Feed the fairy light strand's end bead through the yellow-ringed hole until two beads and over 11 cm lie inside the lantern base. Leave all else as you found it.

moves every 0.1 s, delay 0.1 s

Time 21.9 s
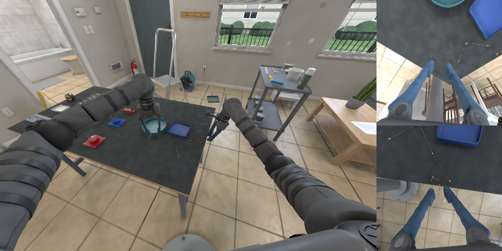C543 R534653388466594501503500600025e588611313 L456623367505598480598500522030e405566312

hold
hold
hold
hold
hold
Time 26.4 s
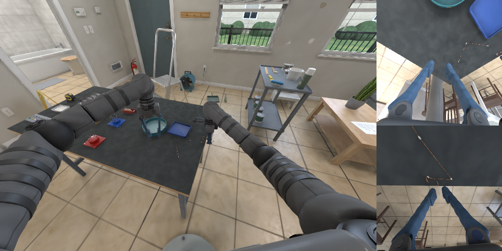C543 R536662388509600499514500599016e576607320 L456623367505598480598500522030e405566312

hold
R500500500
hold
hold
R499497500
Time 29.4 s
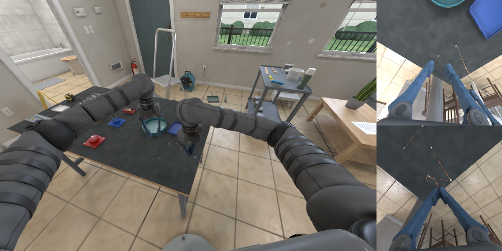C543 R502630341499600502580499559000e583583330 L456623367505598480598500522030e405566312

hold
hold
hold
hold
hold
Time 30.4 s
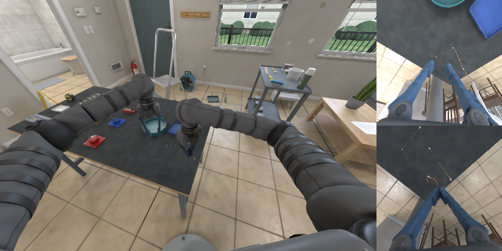C543 R501630341499600502581500559000e583583330 L456623367505598480598500522030e405566312

hold
hold
hold
hold
hold
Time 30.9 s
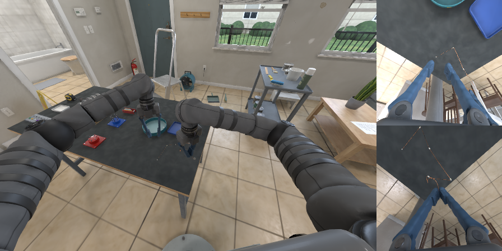C543 R501630341499600502581500559000e583583330 L456623367505598480598500522030e405566312

hold
hold
hold
hold
hold
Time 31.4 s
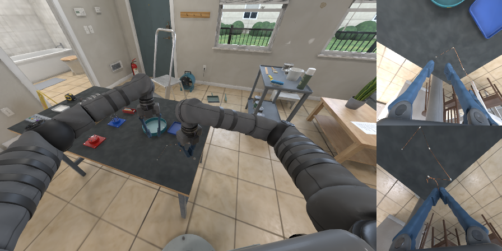C543 R501630341499600502581500559000e583583330 L456623367505598480598500522030e405566312

hold
hold
hold
hold
hold
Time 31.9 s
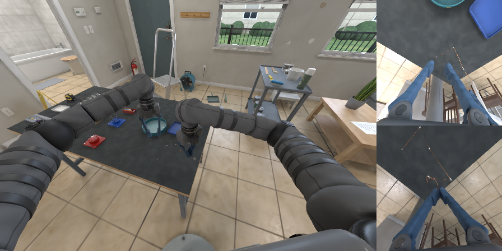C543 R501630341499600502581500559000e583583330 L456623367505598480598500522030e405566312

hold
hold
hold
hold
hold
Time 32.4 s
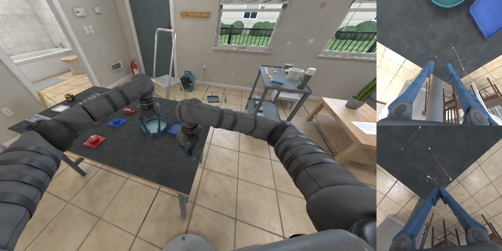C543 R501630341499600502581500559000e583583330 L456623367505598480598500522030e405566312

hold
hold
hold
hold
hold
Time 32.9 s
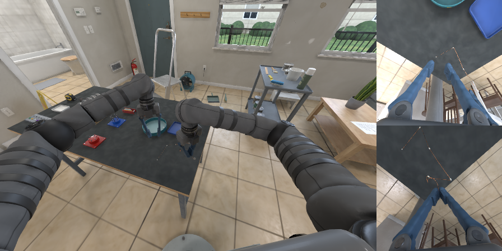C543 R501630341499600502581500559000e583583330 L456623367505598480598500522030e405566312

hold
hold
hold
hold
hold
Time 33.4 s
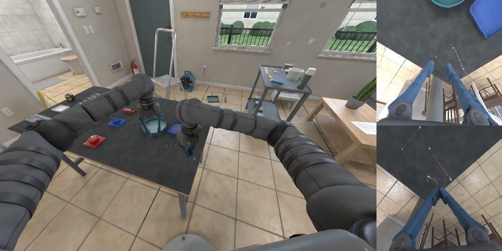C543 R501630341499600502581500559000e583583330 L456623367505598480598500522030e405566312

hold
hold
hold
hold
hold
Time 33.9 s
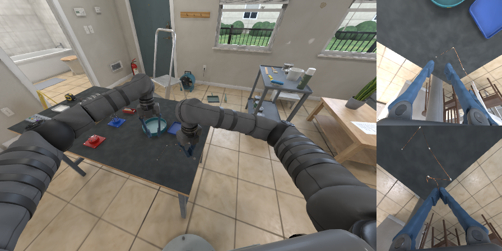C543 R501630341499600502581500559000e583583330 L456623367505598480598500522030e405566312

hold
hold
hold
hold
hold
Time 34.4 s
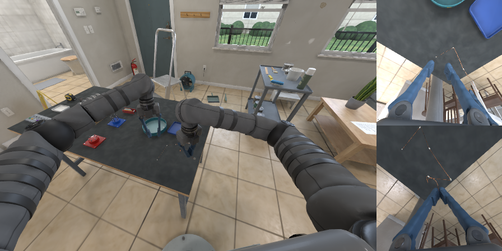C543 R501630341499600502581500559000e583583330 L456623367505598480598500522030e405566312

hold
hold
hold
hold
hold
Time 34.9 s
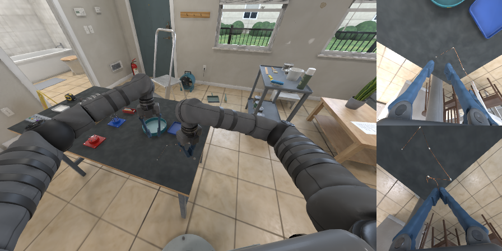C543 R501630341499600502581500559000e583583330 L456623367505598480598500522030e405566312

hold
hold
hold
hold
hold
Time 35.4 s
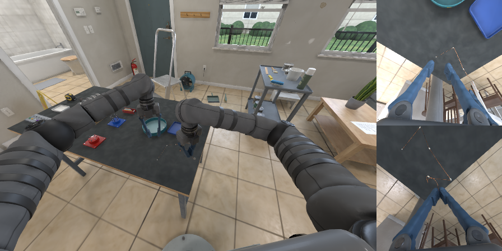C543 R501630341499600502581500559000e583583330 L456623367505598480598500522030e405566312

hold
hold
hold
hold
hold
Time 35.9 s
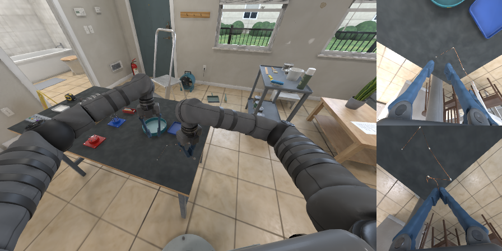C543 R501630341499600502581500559000e583583330 L456623367505598480598500522030e405566312

hold
hold
hold
hold
hold
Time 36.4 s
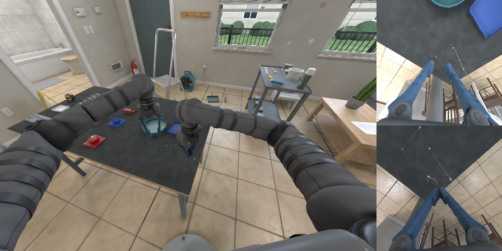C543 R501630341499600502581500559000e583583330 L456623367505598480598500522030e405566312

hold
hold
hold
hold
hold
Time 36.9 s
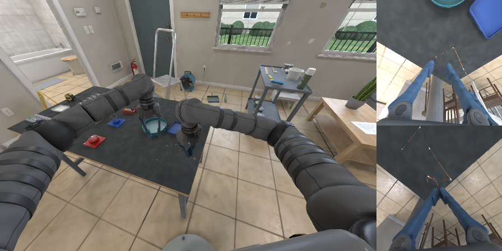C543 R501630341499600502581500559000e583583330 L456623367505598480598500522030e405566312

hold
hold
hold
hold
hold
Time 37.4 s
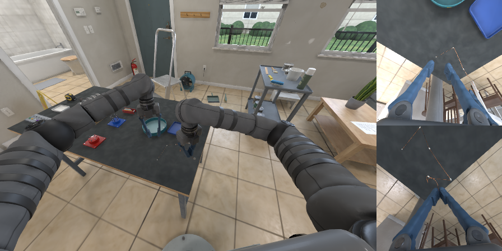C543 R501630341499600502581500559000e583583330 L456623367505598480598500522030e405566312

hold
hold
hold
hold
hold
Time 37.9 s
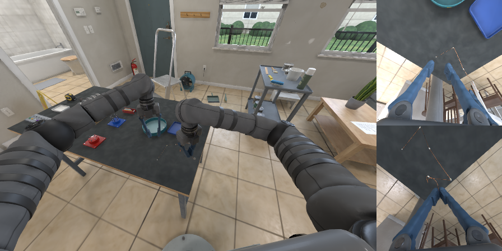C543 R501630341499600502581500559000e583583330 L456623367505598480598500522030e405566312

hold
hold
hold
hold
hold
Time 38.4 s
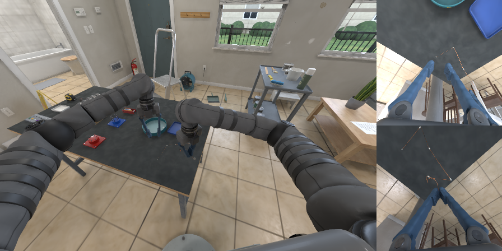C543 R501630341499600502581500559000e583583330 L456623367505598480598500522030e405566312

hold
hold
hold
hold
hold
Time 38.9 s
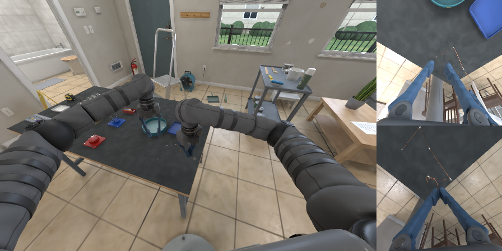C543 R501630341499600502581500559000e583583330 L456623367505598480598500522030e405566312

hold
hold
hold
hold
hold
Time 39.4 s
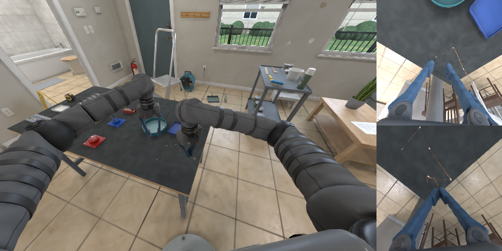C543 R501630341499600502581500559000e583583330 L456623367505598480598500522030e405566312

hold
hold
hold
hold
hold
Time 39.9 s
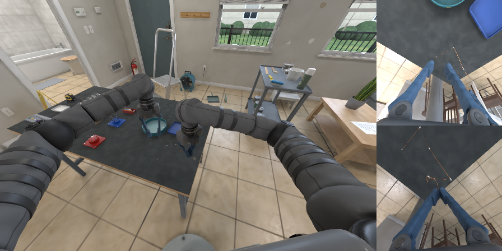C543 R501630341499600502581500559000e583583330 L456623367505598480598500522030e405566312

hold
hold
hold
hold
hold
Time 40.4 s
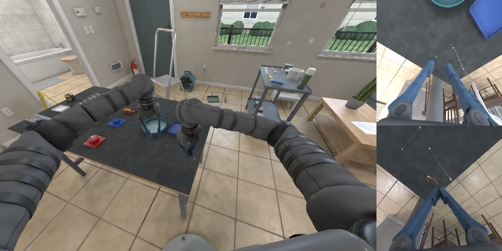C543 R501630341499600502581500559000e583583330 L456623367505598480598500522030e405566312

hold
hold
hold
hold
hold
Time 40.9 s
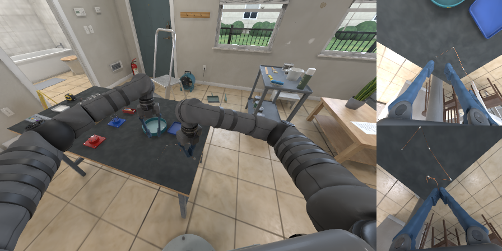C543 R501630341499600502581500559000e583583330 L456623367505598480598500522030e405566312

hold
hold
hold
L502506501501505498500
L504514502502512495495
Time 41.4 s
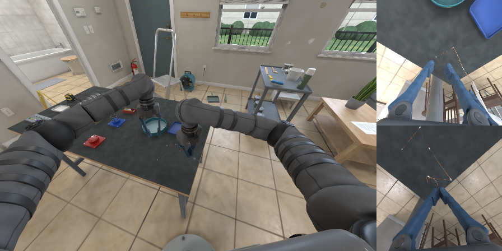C543 R501630341499600502581500559000e583583330 L456623367505598480598500521030e405567312

L507525503502521491500
L509532504502528488491
L511537505501532486500
L511538505501533486497
L511539505499534486500
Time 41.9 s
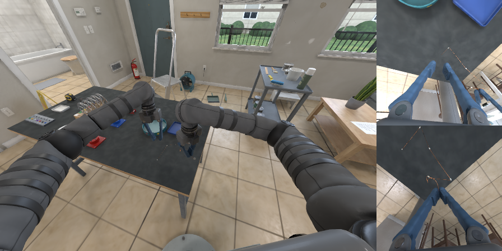C543 R501630341499600502581500559000e583583330 L460635368513597479598484486018e410580311

L511538504498533486500
L510534502498527489500
L509530500498520492500
L507525498500512496500
L506521498500505498497
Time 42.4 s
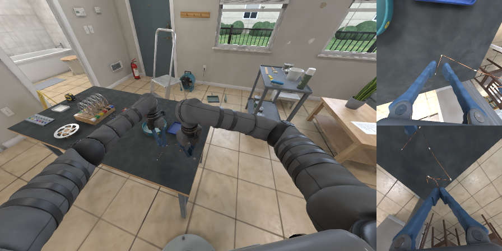C543 R501630341499600502581500559000e583583330 L464650369519593468580467450018e423587312

L504516498
L503512498500500500482
hold
hold
hold
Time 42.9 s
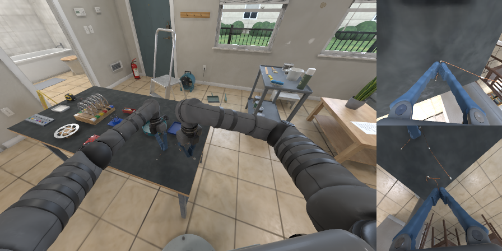C543 R501630341499600502581500559000e583583330 L466656368519593468578466447000e424589311

L500500500501500500500
R501502500499499500500 L500498501502501501500
R503503499499497499500 L499495501503503502500
R507506498498495499500 L498489502505507503500
R510509497498493498500e505509496 L497485502507510503500
